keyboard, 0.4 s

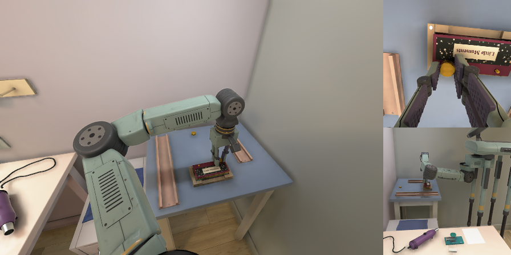R 111 438 375, 0 100 0, -95 0 -32, 23. Base. Camera 499, 0 60 80, 100 0 0

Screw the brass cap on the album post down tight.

> e47 x9
